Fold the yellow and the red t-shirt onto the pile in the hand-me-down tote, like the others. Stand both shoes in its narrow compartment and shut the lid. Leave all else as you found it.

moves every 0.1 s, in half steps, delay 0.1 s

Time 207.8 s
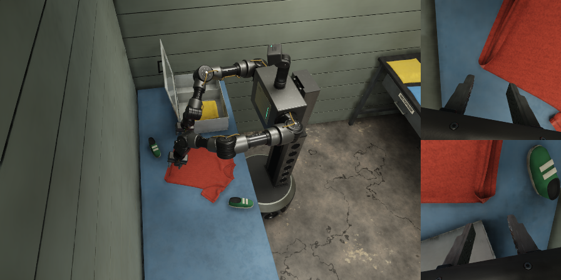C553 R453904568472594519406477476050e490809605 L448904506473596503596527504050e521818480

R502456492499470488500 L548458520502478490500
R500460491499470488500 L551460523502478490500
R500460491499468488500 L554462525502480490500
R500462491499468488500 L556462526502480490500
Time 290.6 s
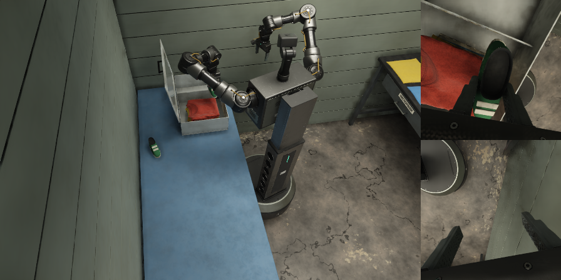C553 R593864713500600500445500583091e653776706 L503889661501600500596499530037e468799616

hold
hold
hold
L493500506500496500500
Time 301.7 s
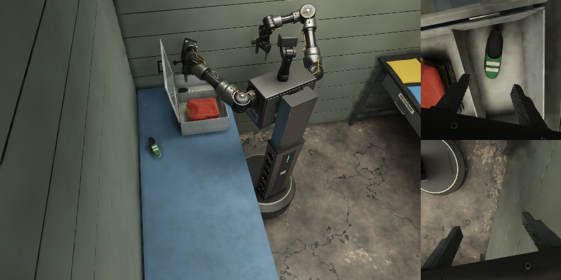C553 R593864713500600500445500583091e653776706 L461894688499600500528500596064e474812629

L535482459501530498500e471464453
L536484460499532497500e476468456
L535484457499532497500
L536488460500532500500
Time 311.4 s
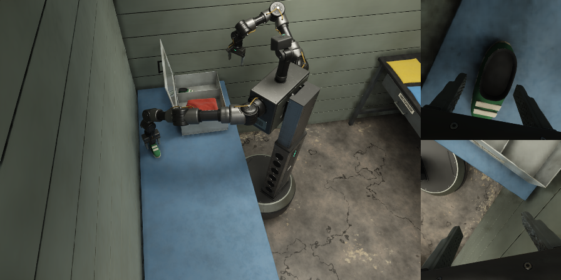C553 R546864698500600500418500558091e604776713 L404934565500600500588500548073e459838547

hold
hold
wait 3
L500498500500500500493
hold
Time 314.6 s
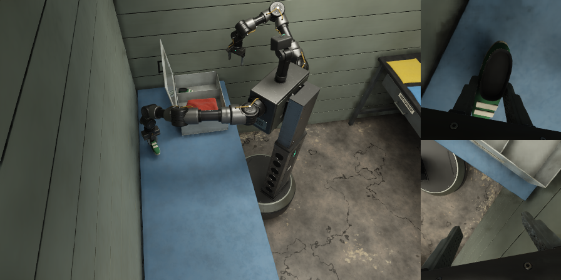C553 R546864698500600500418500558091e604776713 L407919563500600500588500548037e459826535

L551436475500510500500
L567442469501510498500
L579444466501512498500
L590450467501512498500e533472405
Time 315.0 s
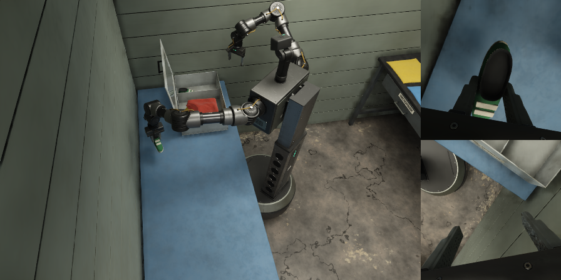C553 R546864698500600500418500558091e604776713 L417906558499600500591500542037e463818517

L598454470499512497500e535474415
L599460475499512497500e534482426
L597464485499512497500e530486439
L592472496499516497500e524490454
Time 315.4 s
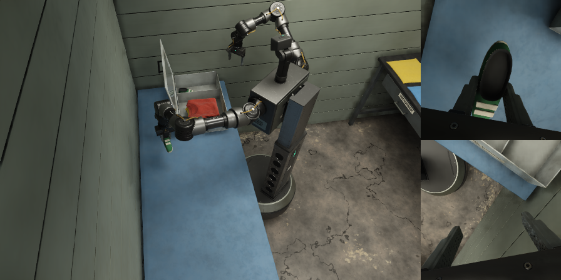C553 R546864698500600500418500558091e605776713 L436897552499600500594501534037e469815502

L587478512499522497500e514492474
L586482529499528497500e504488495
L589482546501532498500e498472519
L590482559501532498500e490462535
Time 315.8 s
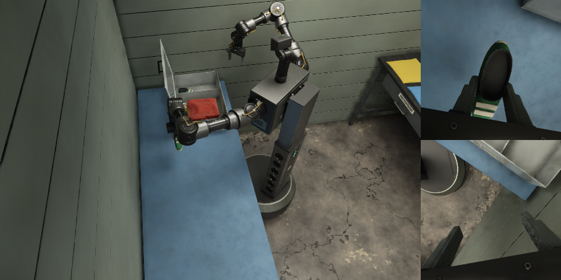C553 R546864698500600500418500558091e604776713 L453893555499600500598501519037e471812500

L589484570501532498500e484458554
L581486577499534497500
L571488579499534497500
L557490581501534498500
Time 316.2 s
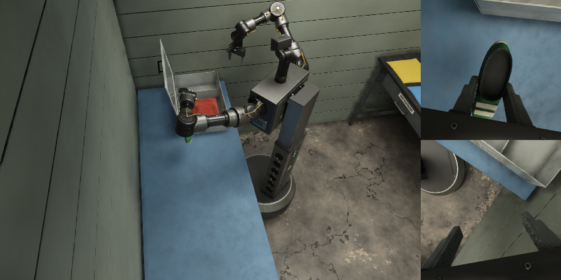C553 R546864698500600500418500558091e604776713 L470890568499600500600501496037e467804512

L543492579501532498500
L528494577501532498500
L518494576501534498500
L510494578500534500500e495478583
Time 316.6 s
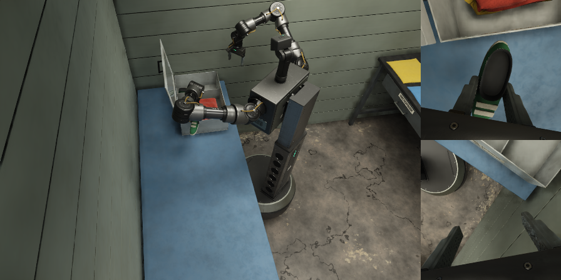C553 R546864698500600500418500558091e604776713 L477888583500600500597500474037e464799529

L509494581500534500500e496480584
L505494584500532500500e500484586
L504494588500532500500e503488585
L500494590500534500500e507490589
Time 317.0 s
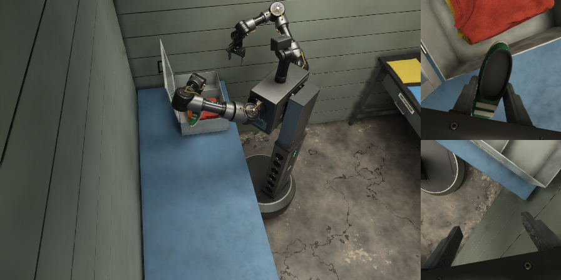C553 R546864698500600500418500558091e604776713 L479887599500600500588500453037e464796547

L498494594502534501500e512490589
L497496598502532501500e515490586
L494496599502532501500
L491496595500530500500
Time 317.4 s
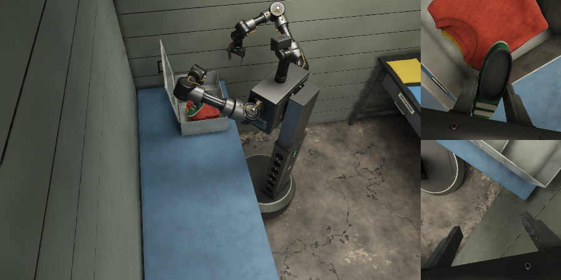C553 R546864698500600500418500558091e604776713 L479887618500600500575500434037e468794565

L491498586500526500500
L494500566502520501500
L495498544502514501500
L497498521
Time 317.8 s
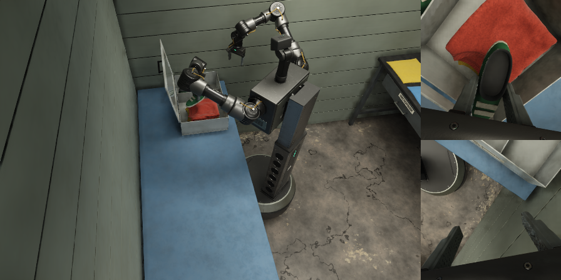C553 R546864698500600500418500558091e604776713 L477886634500600500563500422037e471795577

hold
hold
hold
hold
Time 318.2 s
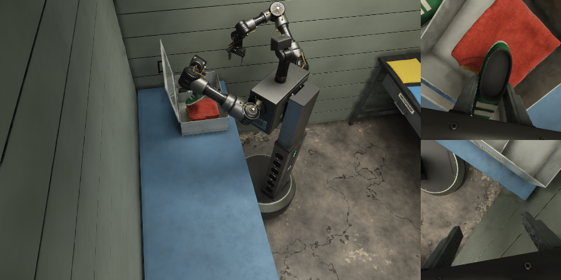C553 R546864698500600500418500558091e604776713 L477886635500600500561500421037e472795578

B500500496
B500500484
B500500466
R505500503 L503498503 B500500449
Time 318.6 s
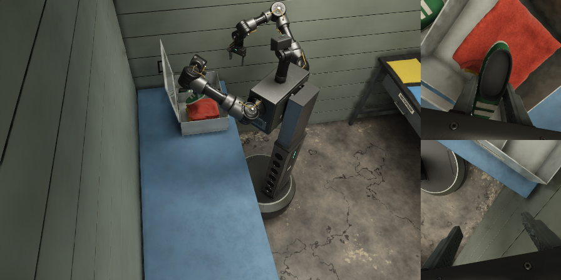C553 R551864700500600501421500561091e610776713 L479886641500600500558500419037e472795584

B500500438
L505498504 B500500431
B500500430
R501498498 B500500436
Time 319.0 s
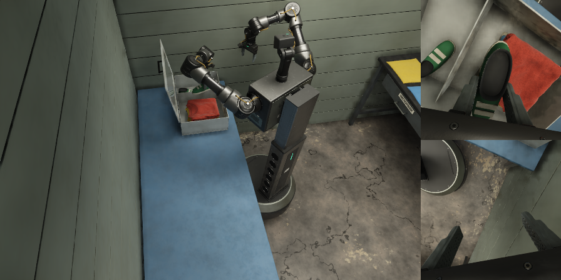C553 R575864710500600500434500575091e635776710 L493886665500600500542500409037e475795610

B500500446
B500500460
R496500498 B500500479
hold
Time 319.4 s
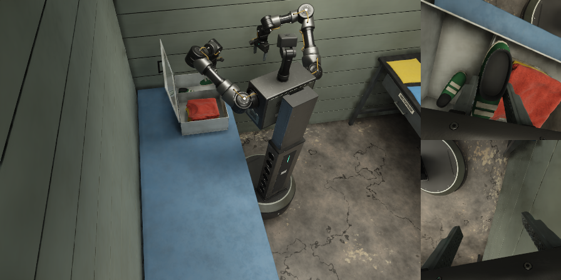C553 R591864713500600500443499582091e651776706 L504886678500600500531500405037e479795626

R493500497 L495500496
hold
hold
L502498501
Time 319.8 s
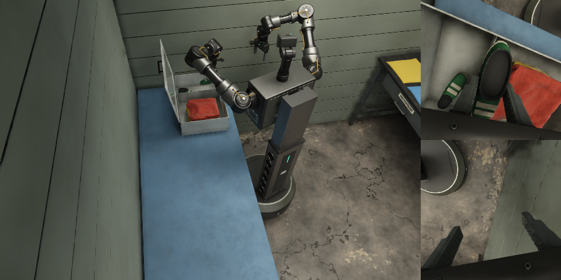C553 R590864712500600500443500582091e650777707 L503886677500600500531500405037e479795625

hold
hold
hold
L497502505500504500500
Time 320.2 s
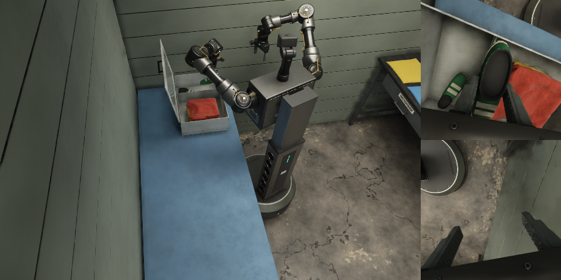C553 R590864713500600500443500582091e650777707 L503886678500600500531500405037e479795625

L497502512500508500500
L494506523500514500500
L488510532500518500500
L483514541500524500500
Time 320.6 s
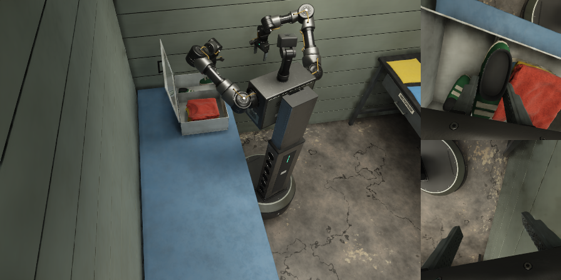C553 R590864713500600500443500582091e650776707 L502888682500600500523500403037e481796628

L483514545502528501500
L483514547502528501500
L484512548502528501500
L483512545500526500500
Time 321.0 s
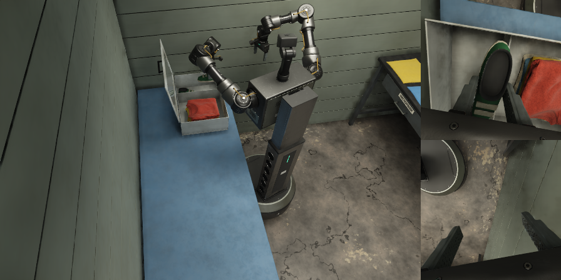C553 R590864713500600500443500582091e650776707 L499891691500600500504500400037e486799634

L486510540500524500500
L489508528502518501500
L493506519502512501500
hold
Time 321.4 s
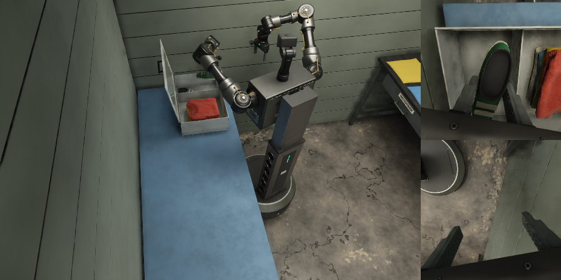C553 R590864713500600500443500582091e650776707 L496892697500600500491500400037e490801638

hold
L500498500
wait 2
L501506503
L500518504
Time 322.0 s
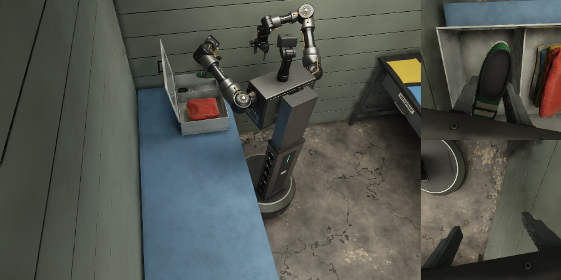C553 R590864713500600500443500582091e650776707 L496893698500600500490500400037e491801639

L500534509499502502500
L499548511e505542518
L500560509
L501568503
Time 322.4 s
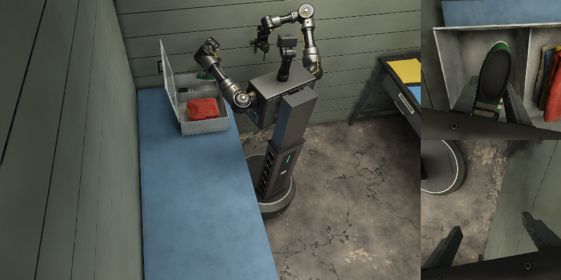C553 R590864713500600500443500582091e650776707 L496900699500600500489500401037e492809642

L500570500500500500500
L500568500
L500570500
L500570500
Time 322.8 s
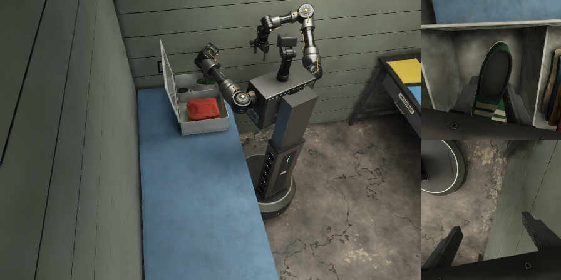C553 R590864713500600500443500582091e650776707 L496914700500600499489499401037e492819644

L499566497e498558504
L499558497
L501544498
L500528500
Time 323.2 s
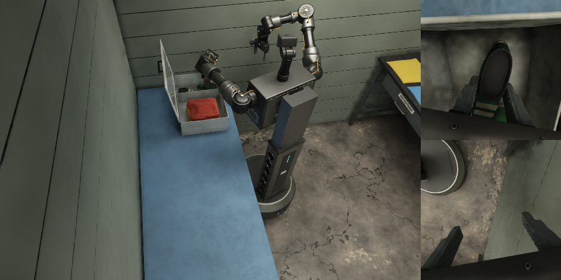C553 R590864713500600500443500582091e650777707 L496927699500600500489500401037e493829645

L500512500
hold
hold
hold
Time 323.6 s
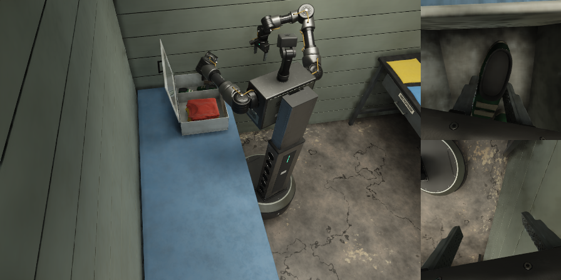C553 R590864713500600500443500582091e650777707 L496929699500600500489500401037e493830645

L500500500
L502504501
L502508501501498498500
L501508498
L500508500
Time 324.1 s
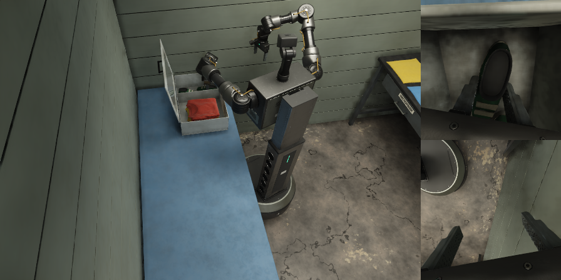C553 R590864713500600500443500582091e650777707 L496931699500600500490500400037e493831645

L500508500
L500508500
L500498500
hold
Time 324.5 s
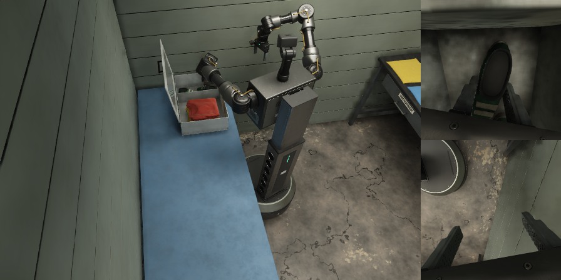C553 R590864712500600500443500582091e650777707 L496931700500600500490500400037e493832645

L500498500
hold
hold
hold
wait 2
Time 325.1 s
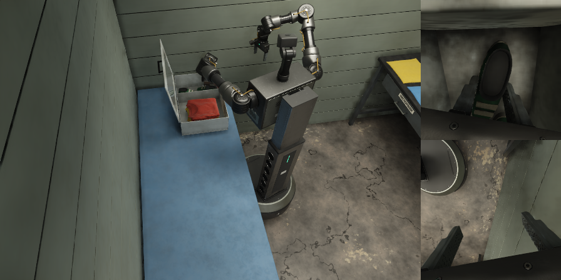C553 R590864713500600500443500582091e650777707 L496931700500600500490500400037e493832645

L501500498500500500526
L501500498
hold
L500500500
hold
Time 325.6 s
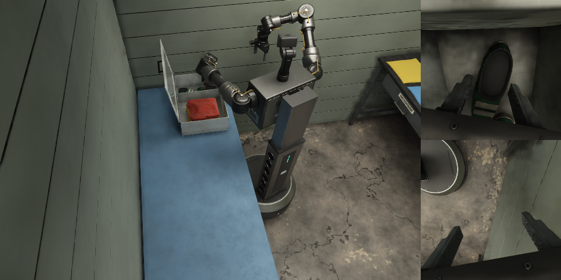C553 R590864713500600500443500582091e650777707 L496931699500600500490500400063e493832645

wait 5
R500498500
R500492500e500492500 L500494500e502494501
R500482500e500482500 L500482500e502482501
R500470500e500470500 L500468500e500468500
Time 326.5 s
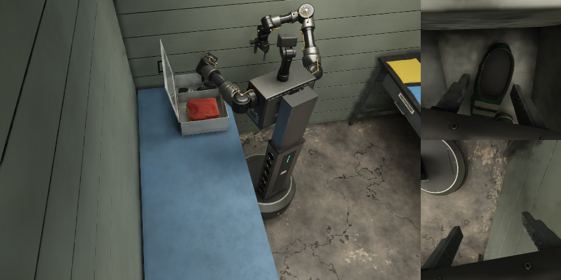C553 R590862713500600500443500582091e650775706 L496930700500600500490500400063e493830645

R501458498e500460500 L501458498e500460500
R501448498e501452498 L501448498e498452499
R501442498e502448496 L500442500e498446499
R500448500e501452498 L500448500e500450500
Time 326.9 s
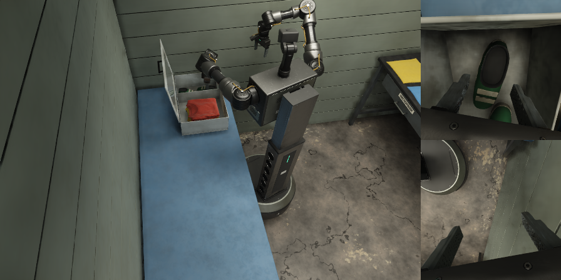C553 R590853712500600500443500582091e650766706 L496920699500600500490500400063e493821645

R500450500e500452500 L500450500e500452500
R500454500e500452500 L500454500e500454500
R500452500e500452500 L500452500e500452500
R500454500e500454500 L501454498e500454500
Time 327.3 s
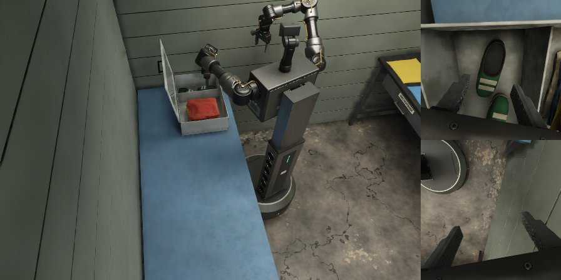C553 R590843713500600500443500582091e650756706 L496911700500600500490500400063e493812645

R500452500e500454500 L500452500e500452500
R500456500e500456500 L500456500e502456501
R500456500e500456500 L500456500e502456501
R500454500e500454500 L500454500e500454500
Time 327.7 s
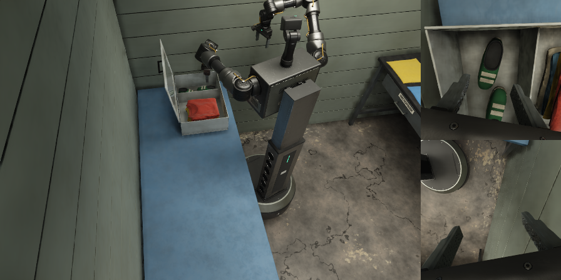C553 R590834713500600500443500582091e650747706 L496902700500600500490500400063e493802645

R500454500e500454500 L500454500e500454500
R499456497e500456500 L500456500e500456500
R499458497e499458502 L501458498e500458500
R500456500e500456500 L500456500e500456500
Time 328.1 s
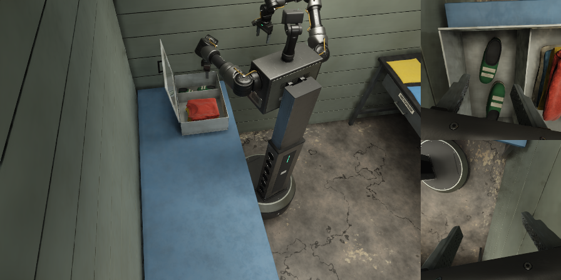C553 R590825712500600500443500582091e650739706 L496893700500600500490500400063e493794645

R500456500e500454500 L498456499e500456500
R500456500e500454500 L500454500e500456500
R501460498e499456502 L501458498e502458501
R500468500e498462504 L500468500e504464502
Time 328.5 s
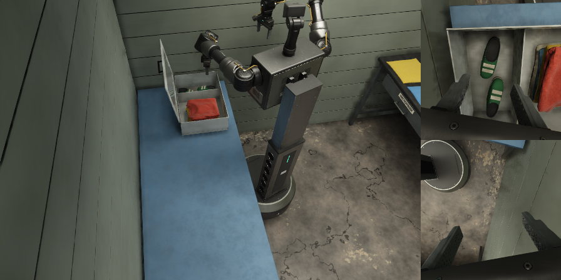C553 R590816713500600500443500582091e650729706 L496884700500600500490500400063e493785645

R500480500e498476504 L500482500
L500492500
hold
hold
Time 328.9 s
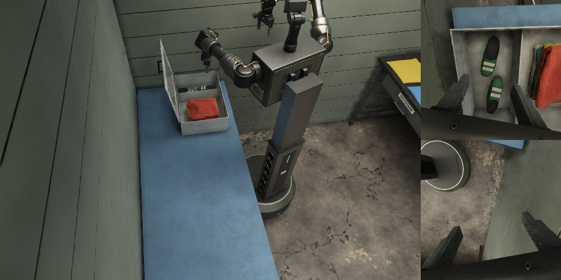C553 R590814713500600500443500582091e650727707 L496882699500600500490500400063e493782645

hold
hold
L497488497500504500500
L493474492502508501497
L486454487504514502500
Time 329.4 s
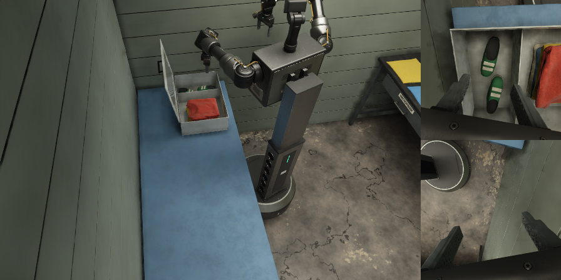C553 R590814713500600500443500582091e650727707 L496881699500600500489500401063e492780644

L479438479506518501500
L473422472507524499497
L467416467507526499494
L465416466508526502500
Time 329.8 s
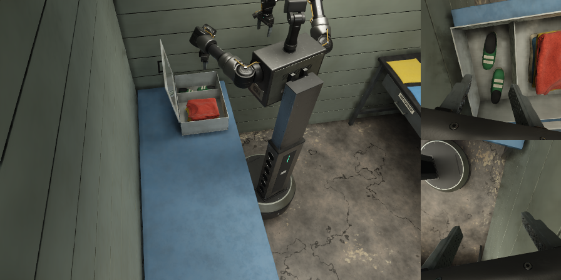C553 R590814713500600500443500582091e650727707 L492868695500600505475505403054e482768636

L462420467508526502497
L460424466507528499500
L459426465507528499496
L456430462506526501500
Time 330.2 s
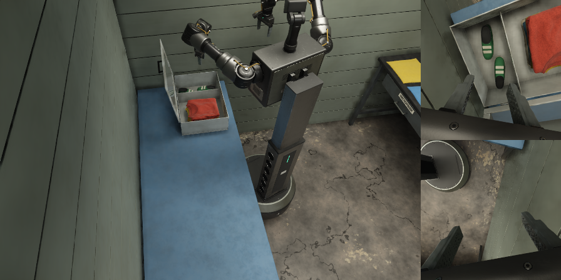C553 R590814713500600500443500582091e650727707 L484852688501599510458510410047e473756624

L456432462508526502500
L454436461508526502500
L452440460507528499493e467474432
L450442459507528499500
